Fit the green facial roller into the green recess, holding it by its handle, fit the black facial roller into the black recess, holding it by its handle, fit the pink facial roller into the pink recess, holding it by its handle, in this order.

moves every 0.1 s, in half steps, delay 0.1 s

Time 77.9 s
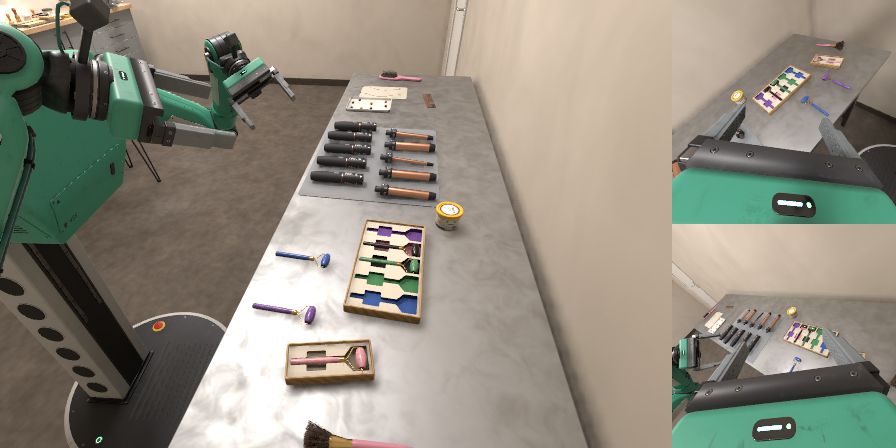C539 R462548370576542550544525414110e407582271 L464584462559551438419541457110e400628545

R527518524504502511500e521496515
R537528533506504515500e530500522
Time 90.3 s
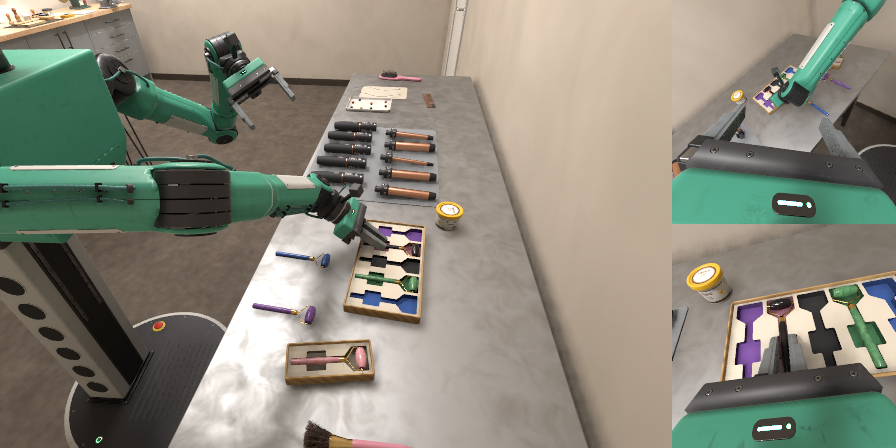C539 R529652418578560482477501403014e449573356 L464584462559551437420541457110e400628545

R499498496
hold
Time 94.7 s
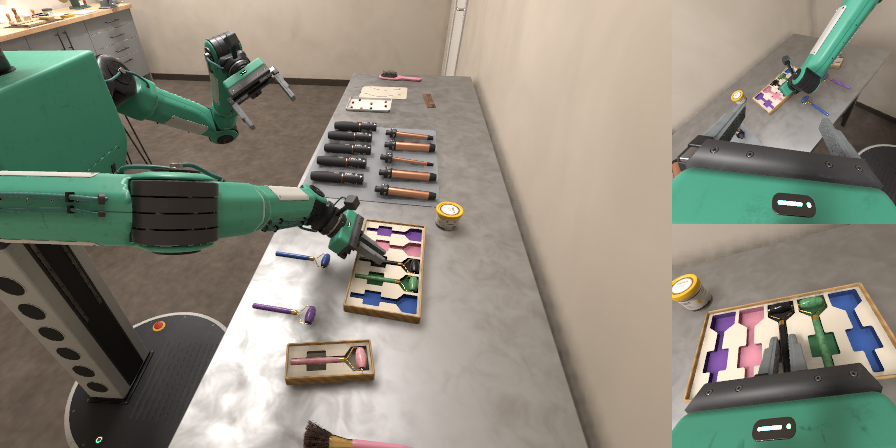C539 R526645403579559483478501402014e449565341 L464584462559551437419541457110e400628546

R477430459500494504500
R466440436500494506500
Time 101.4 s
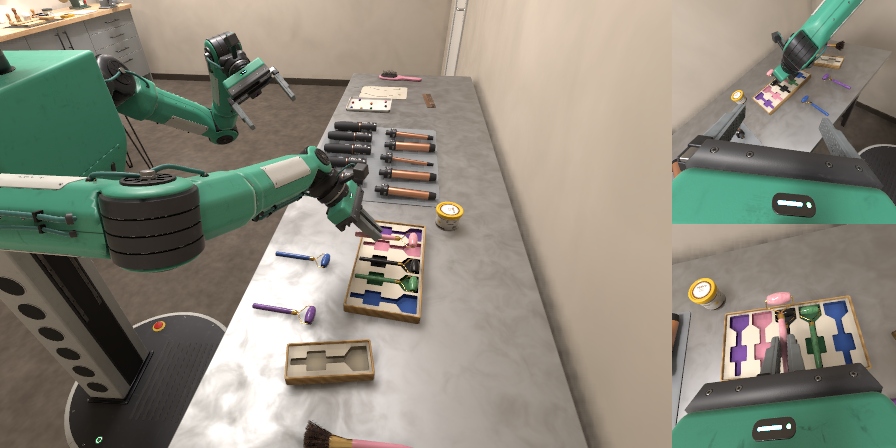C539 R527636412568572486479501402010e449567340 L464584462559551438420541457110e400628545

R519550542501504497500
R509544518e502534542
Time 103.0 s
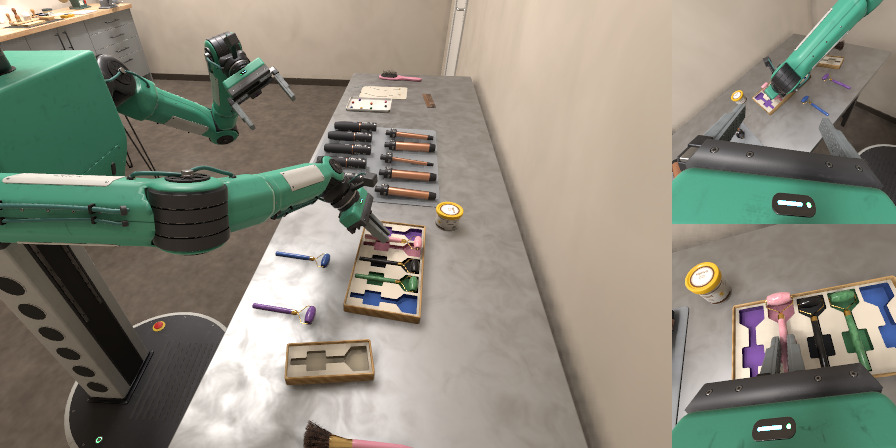C539 R530646418568572485477501403010e449575350 L464584462559551437419541457110e401628545

R497508499
R496518500
R496522500
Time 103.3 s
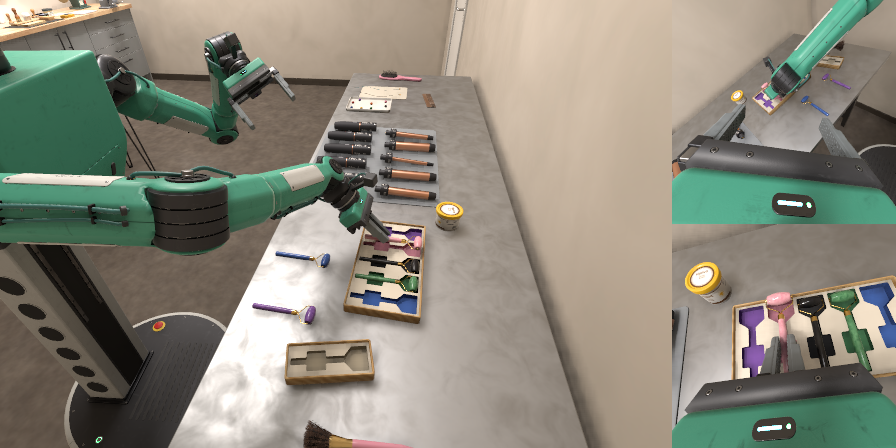C539 R530648418568572485477501403010e449576350 L464584462559551437420541457110e401628545

R497518497
R499514496
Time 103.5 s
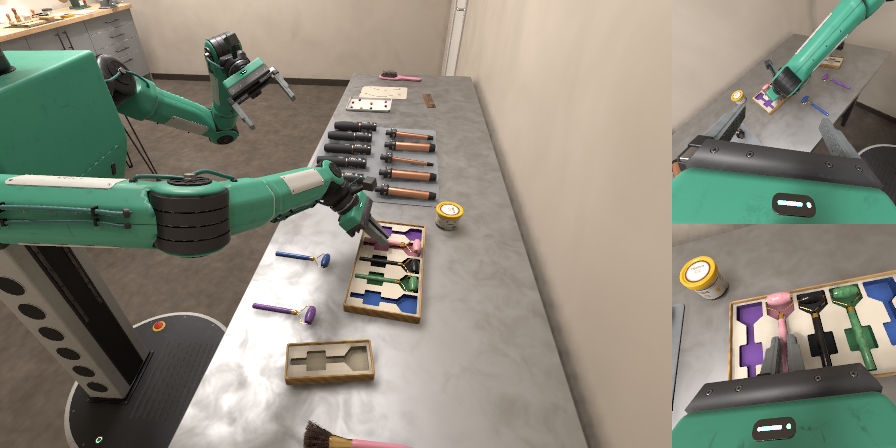C539 R530651418568572485477501403010e449577350 L464584462559551437419541457110e401628545

R499512496
R497506499
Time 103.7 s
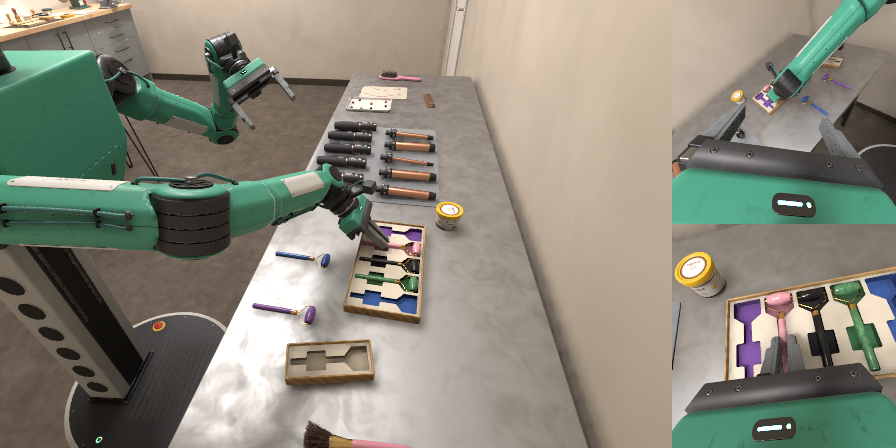C539 R530652418568572485477501403010e449578351 L464584462559551437419541457110e401628545

R497504499
hold
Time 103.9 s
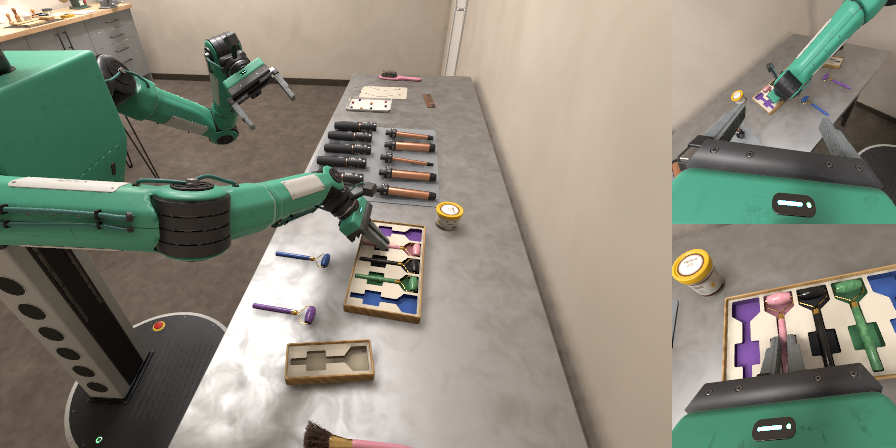C539 R530653418568572485477501403010e449579351 L464584462559551437420541457110e401628545

hold
hold
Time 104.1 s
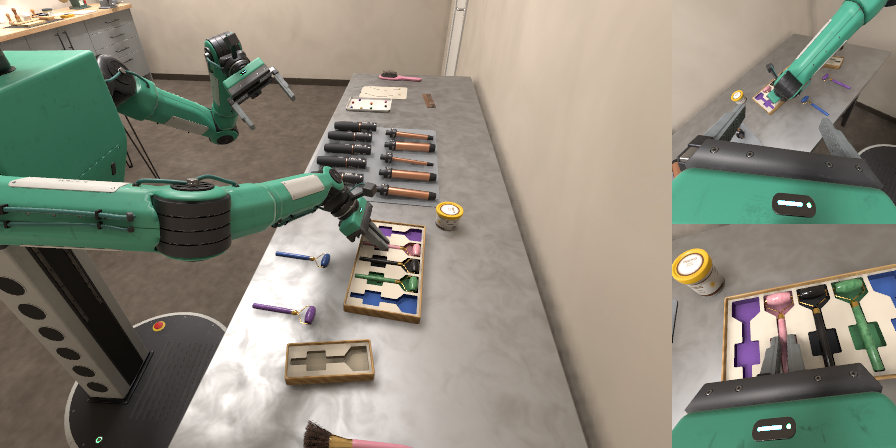C539 R530653418568572485477501403010e449579351 L464584462559551437420541457110e401628545

R497498497500500500510
R497498497500500500504
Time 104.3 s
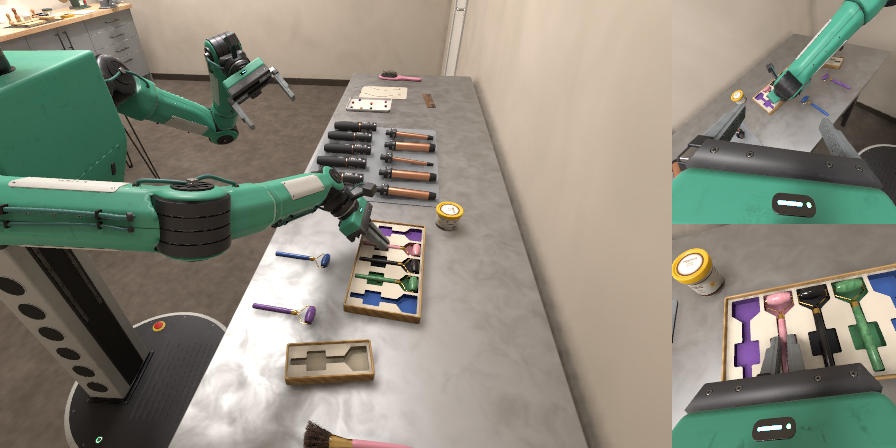C539 R530653418568572485477501403010e449579351 L464584462559551437420541457110e401628545

hold
R499488498500500500494
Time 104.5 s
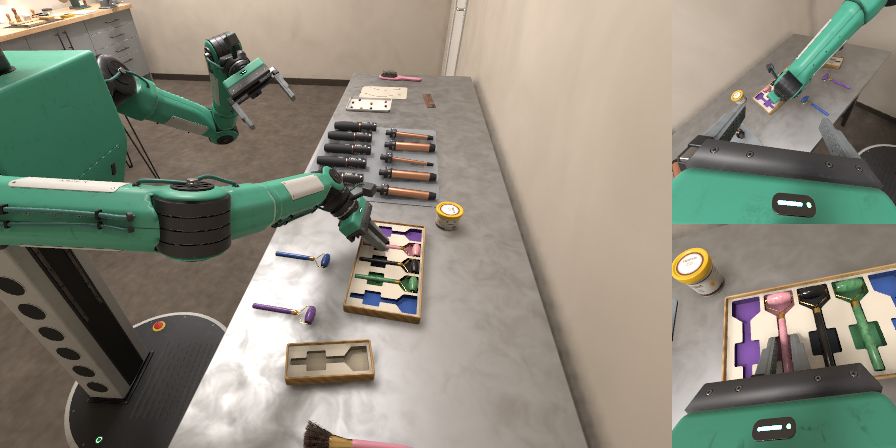C539 R530653418568572485477501403014e449579351 L464584462559551437420541457110e401628545

R499472498
R497446499
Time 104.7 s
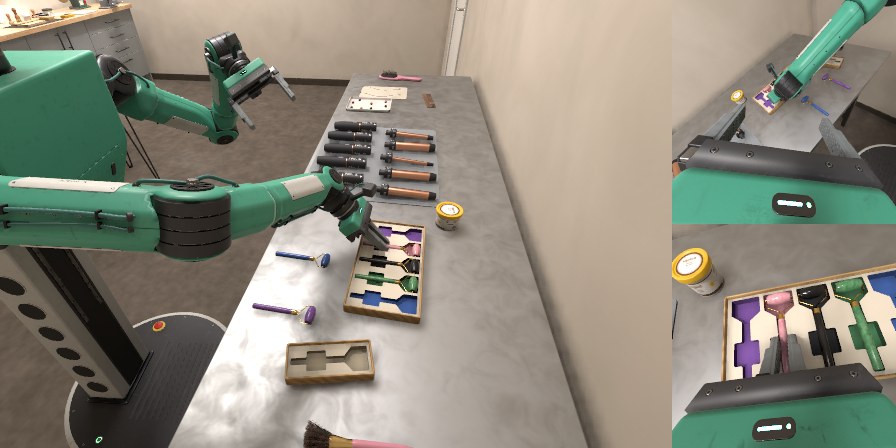C539 R530650418568572485477501403012e449578350 L464584462559551437419541457110e401628545

R496424500500500500528
R494404500e502444488
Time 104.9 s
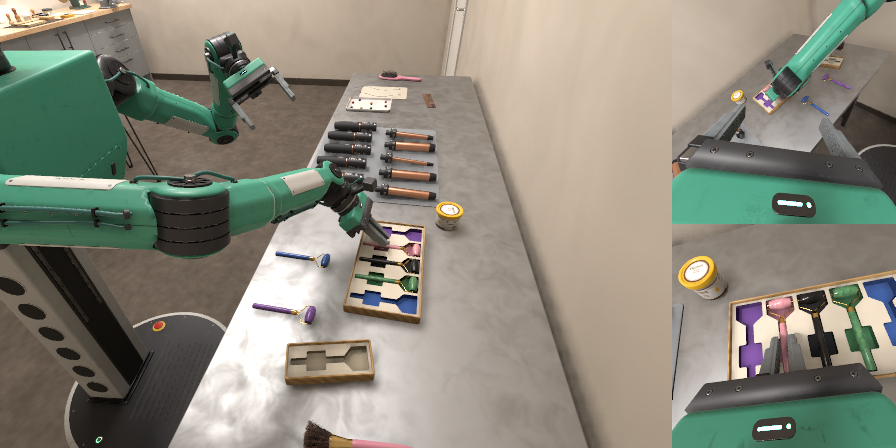C539 R530645418568572485477501403012e449573349 L464584462559551437419541457110e401628545

R489392500500500500540e499434487
R479396502500500500525
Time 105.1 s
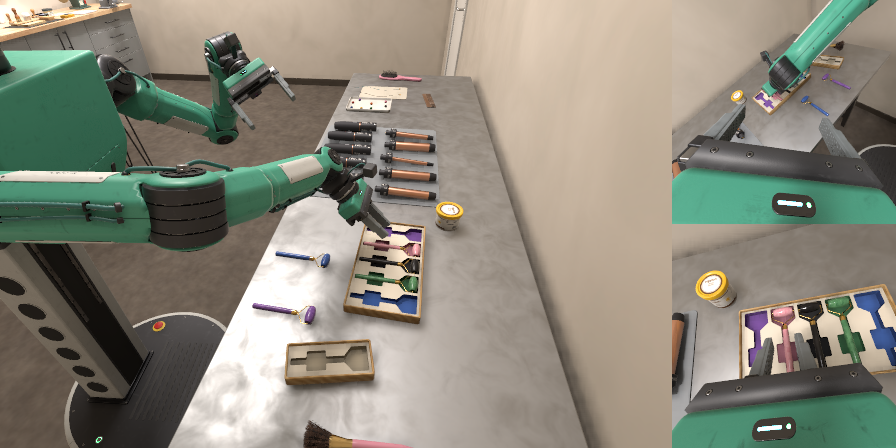C539 R529635418568572485477501403050e449566347 L464584462559551437419541457110e400628545

R462416507500500500530
R454448510
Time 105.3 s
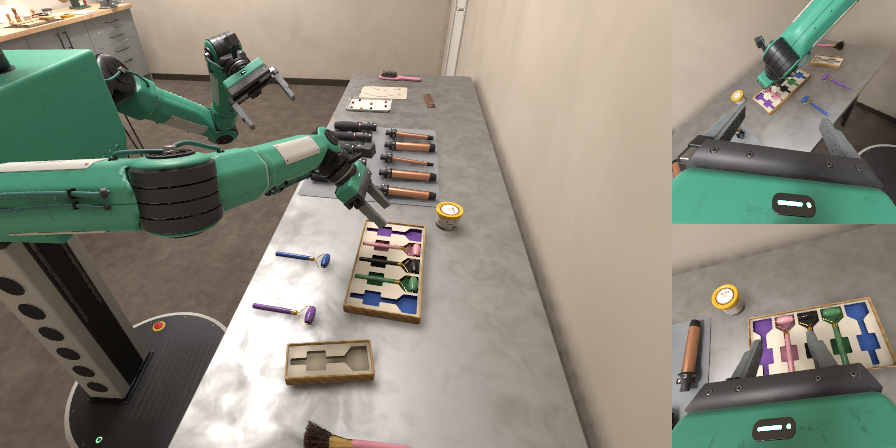C539 R525623419568572485477501403086e449560345 L464584462559551437420541457110e400628545

R455476507500500500524
R465494505
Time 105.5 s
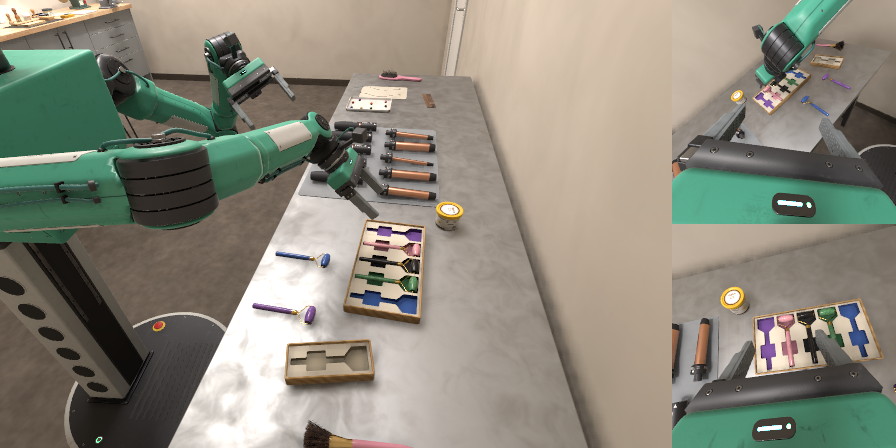C539 R521620420568572485477501403109e449558344 L464584462559551437420541457110e400628545

R479498502
R489498500
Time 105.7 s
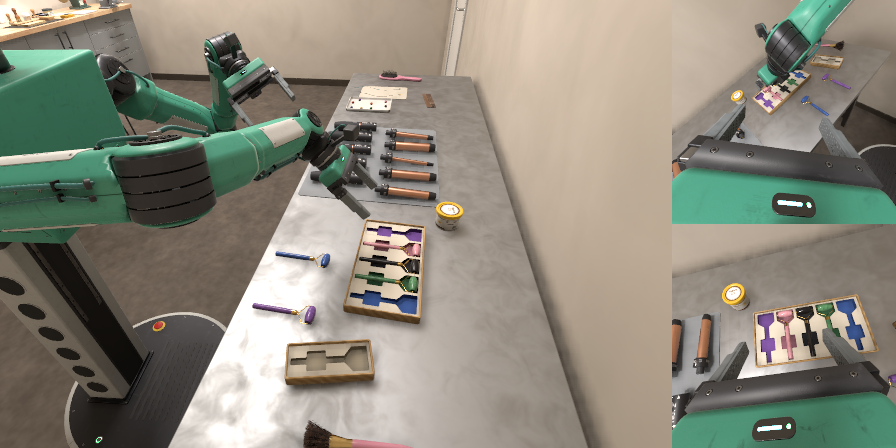C539 R519620421568572485477501403110e448558344 L464584462559551437419541457110e400628545

hold
hold
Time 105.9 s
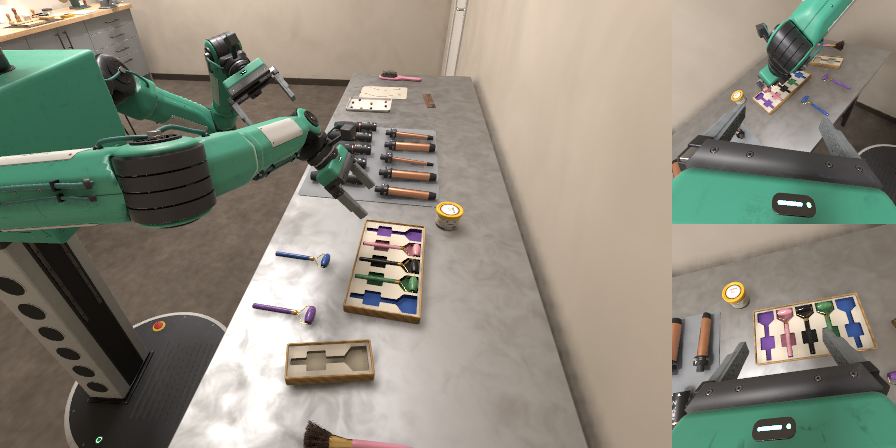C539 R518620421568572485477501403110e448558344 L464584462559551437419541457110e400628545

hold
hold
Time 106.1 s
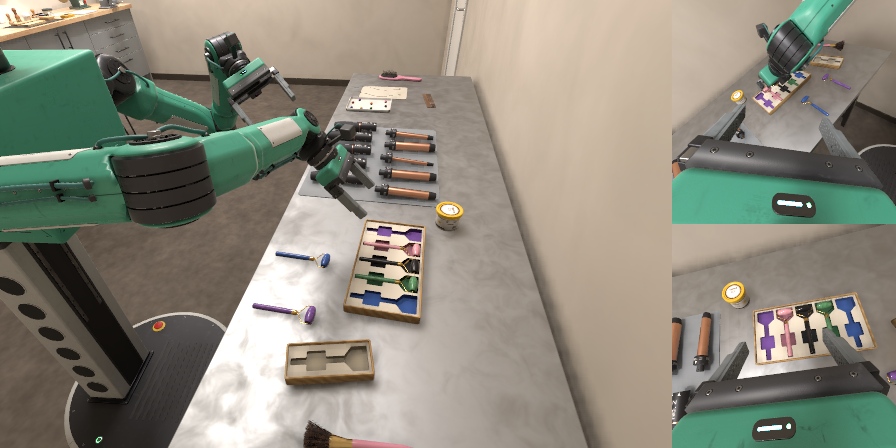C539 R518620421568572485477501403110e448558344 L464584462559551437419541457110e400628545

hold
hold
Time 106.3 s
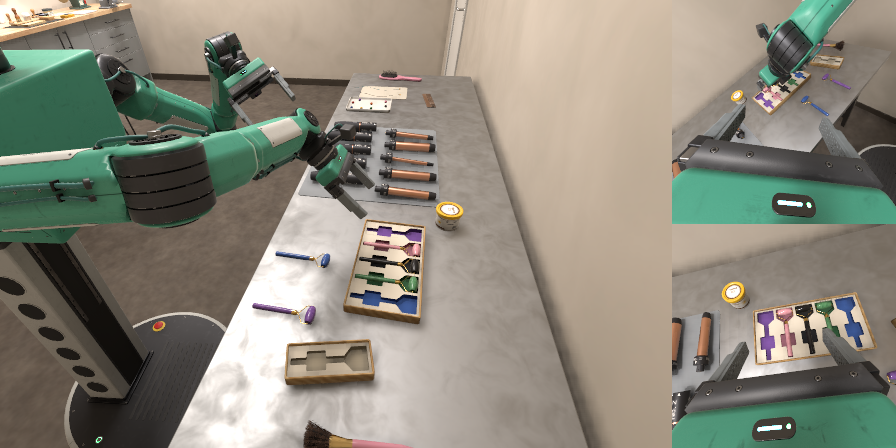C539 R518620421568572485477501403110e448558344 L464584462559551437420541457110e400628545

hold
hold
